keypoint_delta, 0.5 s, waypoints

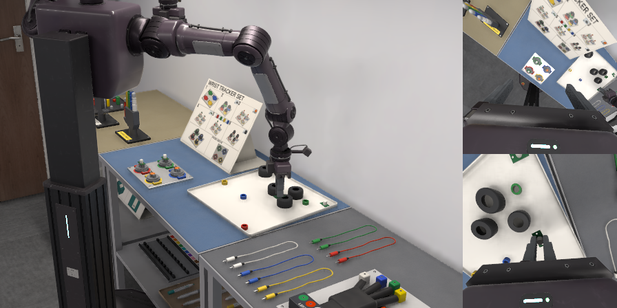R 160 891 1811, 0 100 0, 15 0 -99, 12. L -228 469 2221, 0 100 0, 91 0 -41, 110. Base. Camera 971, 0 38 92, 100 0 0

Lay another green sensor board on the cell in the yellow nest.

R361496631490500484507500517 L501500501500501499500501499 B500500500
